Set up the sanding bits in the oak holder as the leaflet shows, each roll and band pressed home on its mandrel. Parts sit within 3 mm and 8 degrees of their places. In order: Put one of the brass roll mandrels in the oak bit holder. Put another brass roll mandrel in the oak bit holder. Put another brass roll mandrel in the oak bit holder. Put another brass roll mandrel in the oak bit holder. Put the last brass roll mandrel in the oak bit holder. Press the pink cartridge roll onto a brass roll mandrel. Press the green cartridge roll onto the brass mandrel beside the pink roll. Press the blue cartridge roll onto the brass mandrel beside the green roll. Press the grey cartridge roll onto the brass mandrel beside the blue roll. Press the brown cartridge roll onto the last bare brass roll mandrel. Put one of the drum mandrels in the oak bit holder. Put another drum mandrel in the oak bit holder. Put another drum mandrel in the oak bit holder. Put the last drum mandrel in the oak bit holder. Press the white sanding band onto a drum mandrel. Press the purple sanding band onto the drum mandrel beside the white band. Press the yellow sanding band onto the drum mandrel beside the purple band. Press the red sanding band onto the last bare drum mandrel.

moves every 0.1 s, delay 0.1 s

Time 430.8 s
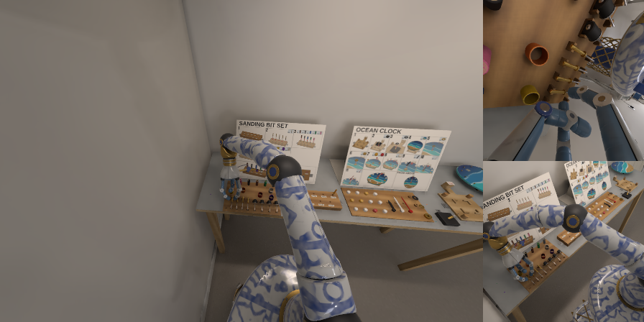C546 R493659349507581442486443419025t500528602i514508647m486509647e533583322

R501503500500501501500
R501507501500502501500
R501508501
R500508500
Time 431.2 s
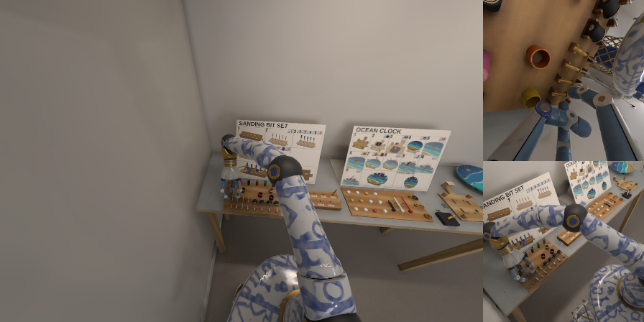C546 R494661349506581442485443419025t500528602i514508647m486509647e534584322

R500507500
R500505500
hold
Ri501500500
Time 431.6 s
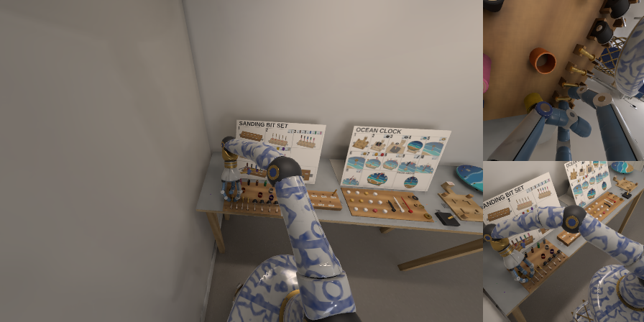C546 R494664349506581442485443419025t500528602i514508647m486509647e534585323

hold
hold
hold
Ri502501500
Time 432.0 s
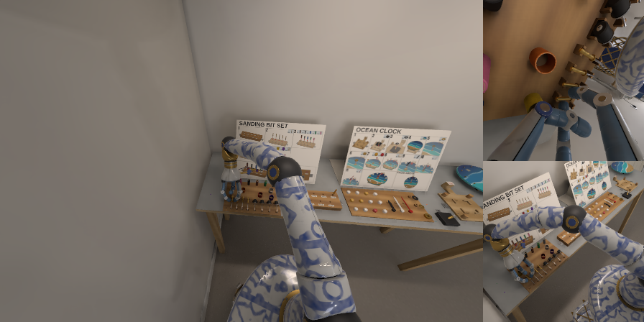C546 R494664349506581442485443419025t500528602i514508646m486509647e534585323

Ri497498500m504498500
hold
hold
Ri496498500m503498500
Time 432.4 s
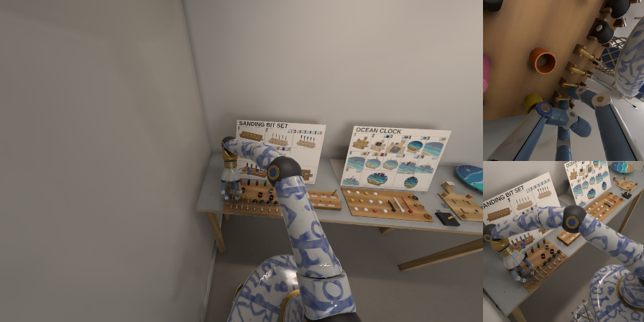C546 R494664349506581442485443419021t500528602i512507647m488507647e534585323

Ri496498500m504497500
Ri496498500
Ri496498500m504497499
Rt500499499m505497498
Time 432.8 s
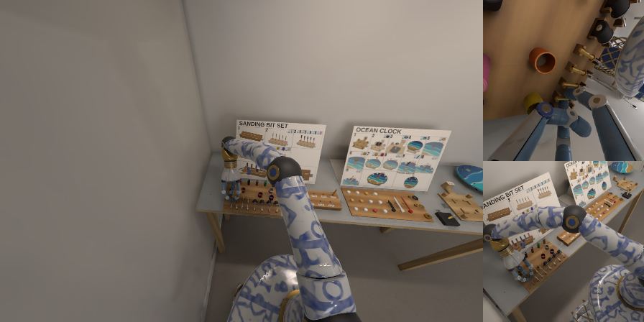C546 R494664349506581442485443419017t500528602i509505647m490505648e534585323

Ri496498499m507497497
Rt500499499i494497498m508497497
Rt500500498i493497497m509497496
Rt500500498i492497496
Rm509498496
R501499500
R501495500
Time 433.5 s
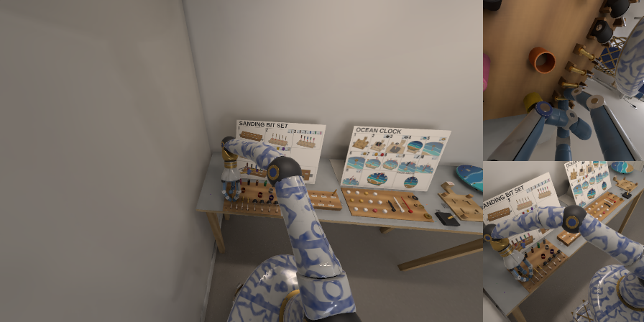C546 R494664349506581442485443419015t500527599i509504648m491504648e534585323

R500493500
hold
R500499500
hold
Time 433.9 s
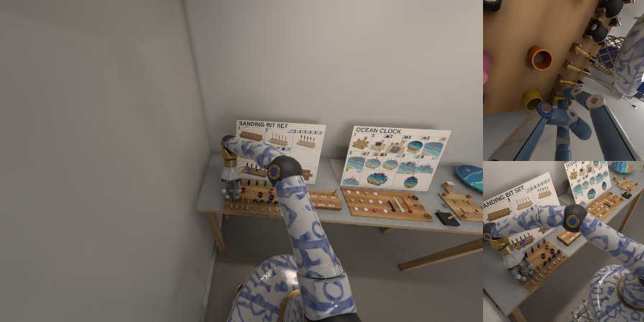C546 R494662349506581442485443419015t500527599i509503648m492504648e534584323

hold
R500495500
R502489500501501499500
R508486499505502498500
R515486499509504496500
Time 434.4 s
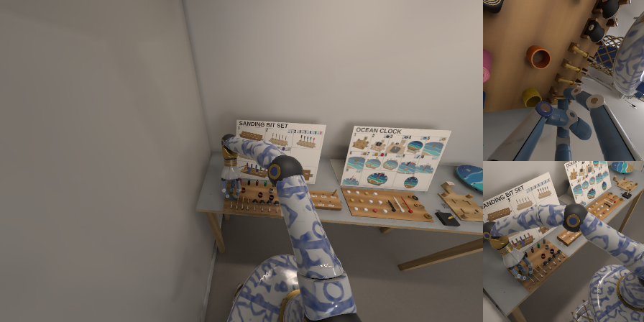C546 R494660349506581442484444419015t500527599i509503648m492504648e535583322

R525485499514506493500
R535485500518507490500
R547484500521508489500
R555484500523509488500
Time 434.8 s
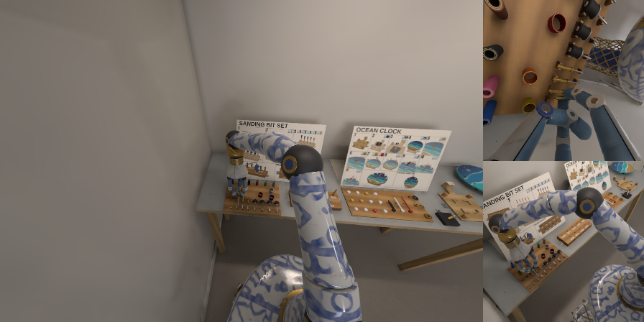C546 R504654350510590458473462412015t500527599i509503648m492504648e541566315

R560485500523509488500
R563487500521508489500
R565488500520508489500
R566489501520508489500
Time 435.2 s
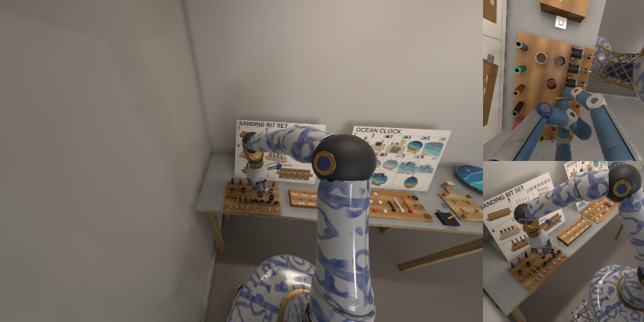C546 R529649351521597487458497409015t500527599i509503648m492504648e549546297

R566490501520508489500
R566492501520508489500
R566493501521508489500
R565495502521508488500
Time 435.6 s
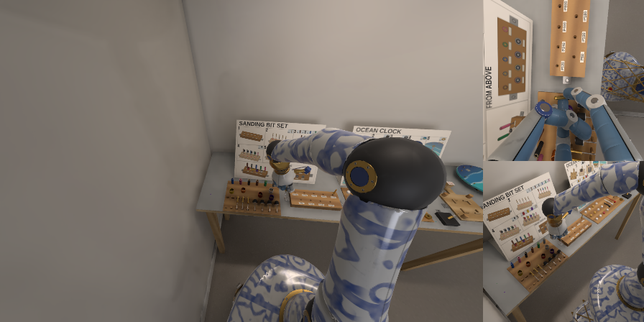C546 R558645352535593512450529419015t500527599i509503648m492504648e552537282

R564497502522509487500
R561499502523509487500
R552501501523509488500
R543503501522509488500
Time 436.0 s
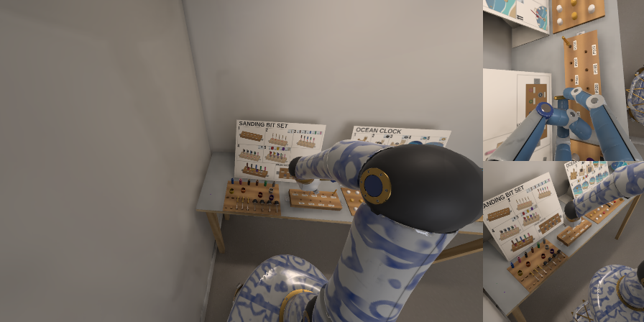C546 R585643353552579533448560439015t500527599i509503648m492504648e552534276

R532506502519507490500
R522508503515505492500
R512509502509503495500
R505509502504501497500
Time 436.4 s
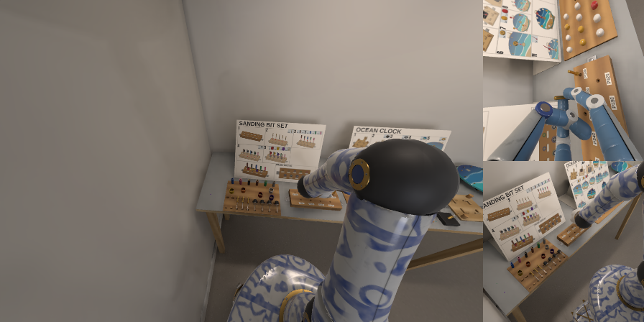C546 R600645353565561546451579463015t500527599i509503648m492504648e553537283

hold
R500502501
hold
hold
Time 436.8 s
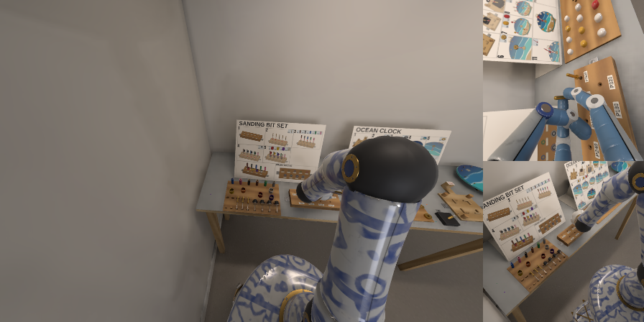C546 R601647354567558547453582466015t500527599i509503648m492504648e553539286

R500500500501500500500
R500502500503500502500
R499504499504500503500
R499504499
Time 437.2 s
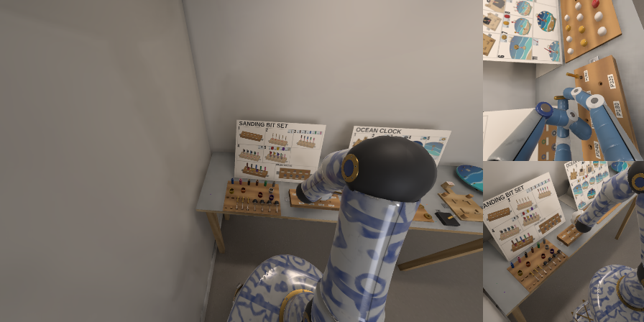C546 R601647354566558548452582468015t500527599i509503648m492504648e554539287

R500503499501500501500
R500503500
R500505500
R500506500
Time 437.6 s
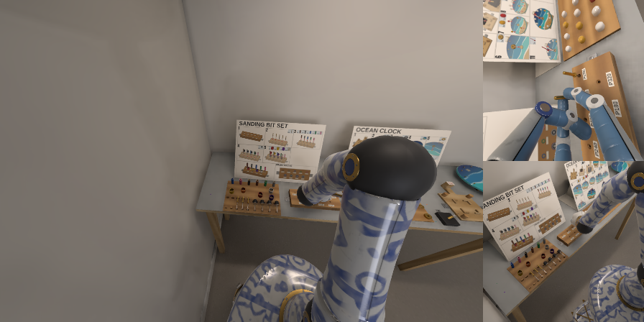C546 R601649354565558550450581470015t500527599i509503648m492504648e554540288

R500506500
R500505500
R500505500
R500506500
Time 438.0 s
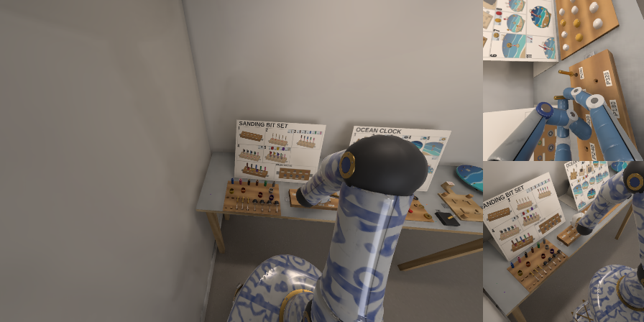C546 R601652354565558550451581470015t500527599i509503648m492504648e555541290

R500505500
R500504500
hold
R500501500
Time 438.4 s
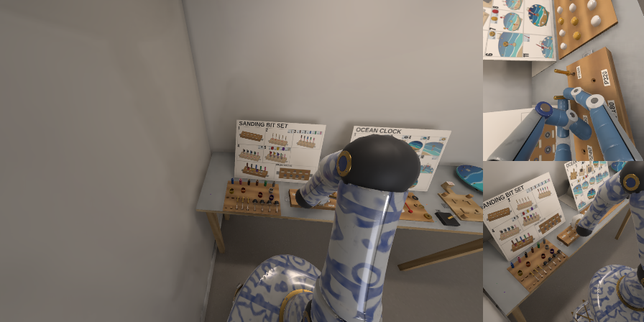C546 R601654354565558550451582470015t500527599i509503648m492504648e555542292

hold
hold
Rt500499498i504502500m496502500
hold
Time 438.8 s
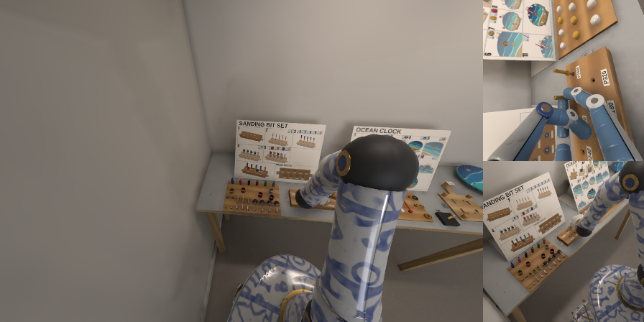C546 R601654354565558550451581470015t500527599i509503648m492504648e555542292

hold
Ri504503500m496502500
Ri503503500m497503500
Rt500501501
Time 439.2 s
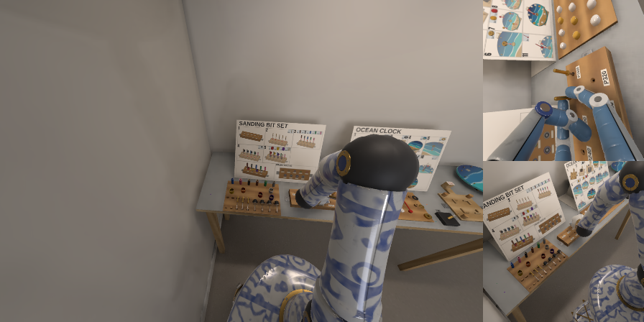C546 R601654354565558550451581470020t500526597i513505647m488506647e555542292

Ri501502499m499502499
Rt500501501
Rt500501502
Rt500501502i500501500m499500500
Rt500501503
hold
R500500499
R497498497
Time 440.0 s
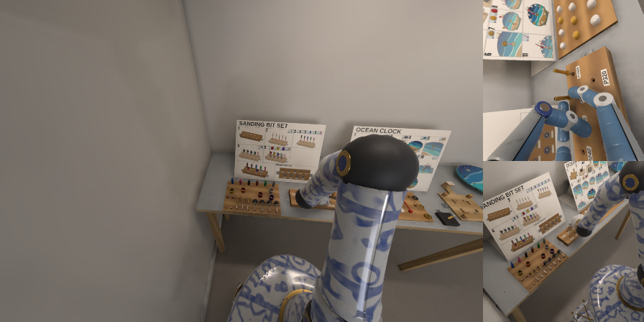C546 R601654354565558550451581470026t500529602i515508646m485508647e555542292

R492495494
R482491490497499501500
R473488488493498502500
R465488488486496505500
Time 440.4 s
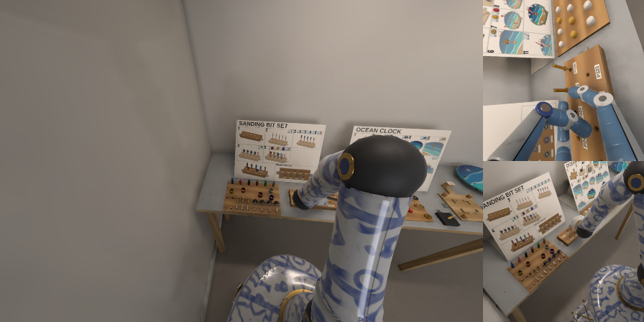C546 R595652350564560549450580467026t500529602i515509646m485508647e553540289

R459490491480494507500
R452492495477492509500
R446494498476491510500
R441496499476491510500
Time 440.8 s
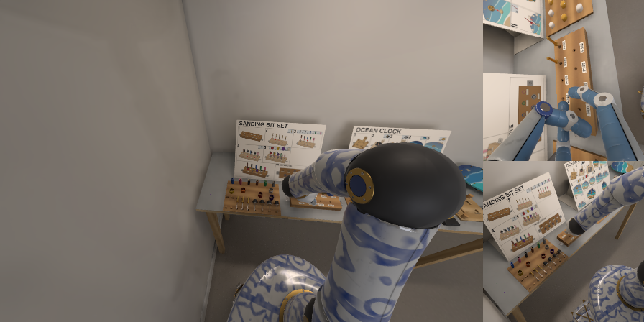C546 R577648347554577535447563443026t500529602i515509646m485508647e549534278

R439498500475492510500
R437500502475492511500
R437502503476492511500
R438503503476492510500
